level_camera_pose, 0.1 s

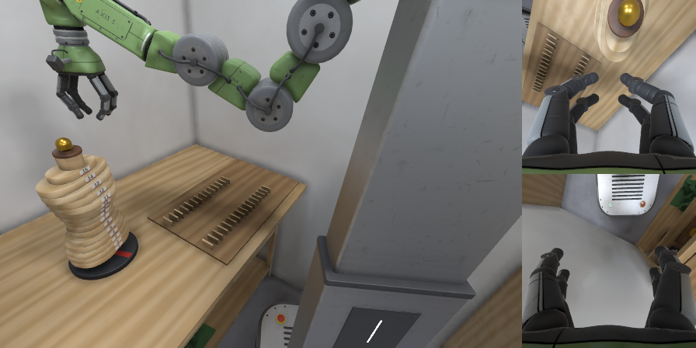R 456 437 696, 0 100 0, -100 0 5, 126, tips 18 -74 147, 18 74 147, -18 74 147, -18 -74 147. L -404 225 601, 0 100 -1, -100 0 -3, 30, tips 19 23 147, 18 -23 147, -18 -23 147, -18 23 147. Base. Camera 637, 4 53 85, 100 -8 0
R614609424500600500400500505126t500500500i500500500m500500500r500500500 L399556400500600499400500497030t500500500i500500500m500500500r500500500 B500500500

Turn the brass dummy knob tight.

L400556406501600500400501497031
